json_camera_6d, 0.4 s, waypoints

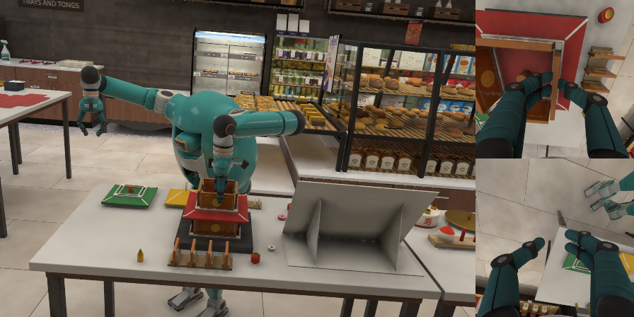R -604 -109 1614, -8 94 32, 94 -3 34, 31, tips 0 -24 145, 12 23 146, -12 24 146. L -57 123 1238, -8 93 36, 2 36 -93, 3, tips 0 11 145, 12 -9 147, -12 -9 146. Base. Camera 678, 8 -94 -32
{"right": {"position": [-0.604, -0.109, 1.614], "rotation": [-0.330, -0.331, 0.884, 0.940, -0.032, 0.339], "gripper": 0.031, "thumb": [0.000, -0.024, 0.145], "index": [0.012, 0.023, 0.146], "middle": [-0.012, 0.024, 0.146]}, "left": {"position": [-0.057, 0.123, 1.238], "rotation": [0.997, 0.063, 0.050, 0.024, 0.363, -0.931], "gripper": 0.003, "thumb": [0.000, 0.011, 0.145], "index": [0.012, -0.009, 0.147], "middle": [-0.012, -0.009, 0.146]}, "base": [0.000, 0.000, 0.000]}

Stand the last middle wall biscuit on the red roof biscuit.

{"right": {"position": [-0.604, -0.110, 1.614], "rotation": [-0.330, -0.331, 0.884, 0.940, -0.032, 0.339], "gripper": 0.032, "thumb": [0.000, -0.025, 0.145], "index": [0.012, 0.024, 0.146], "middle": [-0.012, 0.024, 0.146]}, "left": {"position": [-0.056, 0.117, 1.236], "rotation": [0.997, 0.063, 0.051, 0.024, 0.363, -0.931], "gripper": 0.011, "thumb": [0.000, 0.016, 0.145], "index": [0.012, -0.014, 0.147], "middle": [-0.012, -0.014, 0.147]}, "base": [0.000, 0.000, 0.000]}
